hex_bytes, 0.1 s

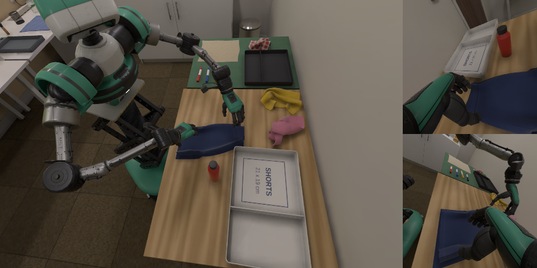R -155 762 510, -1 99 13, 57 -10 82, 64, tips 15 8 124, 21 86 125, 4 86 125, -13 87 121, -28 89 109. L 58 764 603, -7 100 -5, -55 0 83, 62, tips 15 -8 125, 21 -85 125, 4 -85 126, -12 -86 122, -28 -88 110. Base. Camera 876, -8 82 57, 99 10 0

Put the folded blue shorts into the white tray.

7C98198107F77FC8A949D8007E68008008128008008008008008008008008167F381C83680D82A8177704D880080D8008007F18008007EF8008007F28007FF7F47FF800800800
